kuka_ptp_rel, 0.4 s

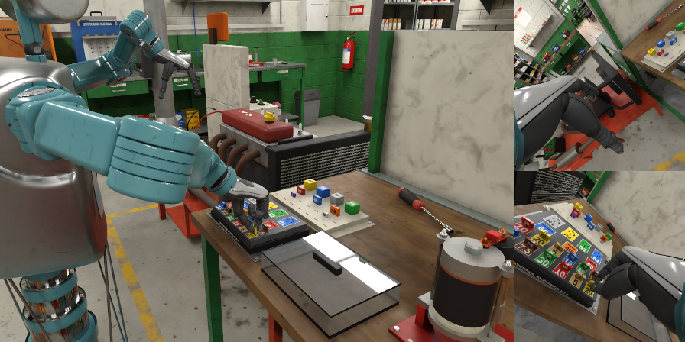R joints 105 75 -121 138 -153 64 -92, 431 -292 57, 10 -1 -100, 99 -8 10, 0, tips 15 40 123, 17 54 125, 7 45 63. L joints 98 47 -56 128 73 -109 71, 442 187 288, 0 0 -100, -100 0 0, 96, tips 15 12 123, 21 -106 124, 4 -106 125. Torso joints 287. Base. Camera 72 -958 480, 45 82 -36, 87 -49 -2

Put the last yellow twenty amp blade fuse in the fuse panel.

R: PTP_REL {A1 -0.83, A2 0.10, A3 -0.31, A4 -0.15, A5 -1.21, A6 -0.37, A7 0.52}
R: SET_middle({middle_x 0.0, middle_y -0.1, middle_z -1.0})
